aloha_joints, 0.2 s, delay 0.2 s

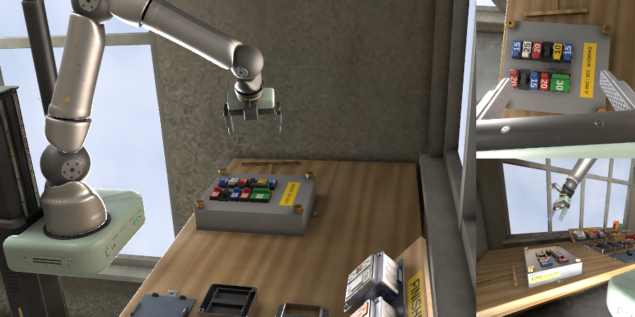R joints -46 14 -33 109 43 64 73, 446 240 264, -8 49 -87, 99 16 0, 110. Torso joints 550. Camera 779 -1079 703, -26 90 -36, 97 25 -7
[-0.801, 0.247, -0.580, 1.909, 0.744, 1.113, 1.277, 1.00, 0.550]

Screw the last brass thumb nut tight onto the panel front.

done
